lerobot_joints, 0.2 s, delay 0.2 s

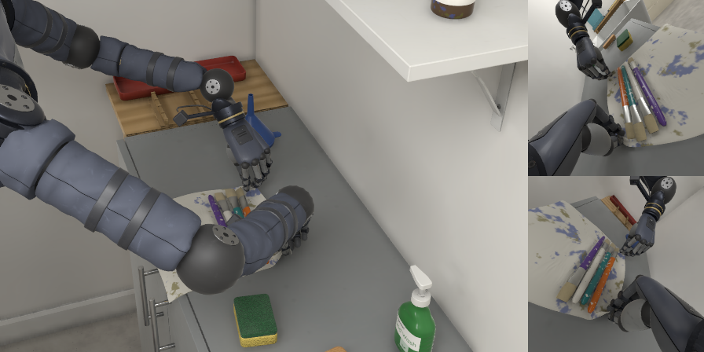R joints 58 36 -88 80 92 -34 -52, 544 -97 26, 15 1 -99, 17 98 4, 0, tips 15 40 125, 22 49 125, 2 46 126, -12 47 122, -28 49 110. L joints 39 33 -57 80 77 -51 -57, 544 116 25, 15 -1 -99, -17 98 -3, 0, tips 13 -40 125, 21 -49 125, 2 -48 126, -13 -47 122, -28 -49 109. Torso joints 842. Base. Camera 92 -1164 1067, 29 75 -60, 94 -35 1
{"right_j1.pos": 57.8, "right_j2.pos": 36.5, "right_j3.pos": -88.2, "right_j4.pos": 80.3, "right_j5.pos": 91.8, "right_j6.pos": -33.9, "right_j7.pos": -51.7, "right_grip.pos": 0, "right_thumb_x.pos": 14.6, "right_thumb_y.pos": 39.8, "right_thumb_z.pos": 124.7, "right_index_x.pos": 22.2, "right_index_y.pos": 49.1, "right_index_z.pos": 125.3, "right_middle_x.pos": 2.4, "right_middle_y.pos": 46.3, "right_middle_z.pos": 125.5, "right_ring_x.pos": -12.4, "right_ring_y.pos": 47.4, "right_ring_z.pos": 122.0, "right_little_x.pos": -27.6, "right_little_y.pos": 48.7, "right_little_z.pos": 109.7, "left_j1.pos": 38.9, "left_j2.pos": 33.4, "left_j3.pos": -56.6, "left_j4.pos": 80.2, "left_j5.pos": 76.6, "left_j6.pos": -51.3, "left_j7.pos": -57.2, "left_grip.pos": 0, "left_thumb_x.pos": 12.8, "left_thumb_y.pos": -39.6, "left_thumb_z.pos": 124.6, "left_index_x.pos": 21.2, "left_index_y.pos": -49.0, "left_index_z.pos": 125.2, "left_middle_x.pos": 2.3, "left_middle_y.pos": -48.4, "left_middle_z.pos": 125.6, "left_ring_x.pos": -12.9, "left_ring_y.pos": -47.4, "left_ring_z.pos": 121.7, "left_little_x.pos": -27.9, "left_little_y.pos": -48.7, "left_little_z.pos": 109.5, "t1.pos": 842.5, "forward.pos": 0.0, "left.pos": 0.0, "turn_left.pos": 0.0}

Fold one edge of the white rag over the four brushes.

{"right_j1.pos": 58.2, "right_j2.pos": 38.8, "right_j3.pos": -89.6, "right_j4.pos": 85.3, "right_j5.pos": 85.2, "right_j6.pos": -30.4, "right_j7.pos": -46.4, "right_grip.pos": 0, "right_thumb_x.pos": 19.3, "right_thumb_y.pos": 72.0, "right_thumb_z.pos": 108.7, "right_index_x.pos": 18.3, "right_index_y.pos": 30.1, "right_index_z.pos": 115.9, "right_middle_x.pos": 4.8, "right_middle_y.pos": 37.8, "right_middle_z.pos": 120.9, "right_ring_x.pos": -12.4, "right_ring_y.pos": 47.5, "right_ring_z.pos": 122.0, "right_little_x.pos": -27.5, "right_little_y.pos": 48.7, "right_little_z.pos": 109.7, "left_j1.pos": 37.1, "left_j2.pos": 35.7, "left_j3.pos": -56.3, "left_j4.pos": 84.9, "left_j5.pos": 73.9, "left_j6.pos": -48.4, "left_j7.pos": -55.8, "left_grip.pos": 0, "left_thumb_x.pos": 19.3, "left_thumb_y.pos": -72.5, "left_thumb_z.pos": 108.3, "left_index_x.pos": 18.9, "left_index_y.pos": -30.5, "left_index_z.pos": 116.6, "left_middle_x.pos": 4.7, "left_middle_y.pos": -39.2, "left_middle_z.pos": 120.5, "left_ring_x.pos": -12.9, "left_ring_y.pos": -47.3, "left_ring_z.pos": 121.7, "left_little_x.pos": -27.9, "left_little_y.pos": -48.7, "left_little_z.pos": 109.5, "t1.pos": 842.8, "forward.pos": -0.1, "left.pos": 0.0, "turn_left.pos": 0.0}
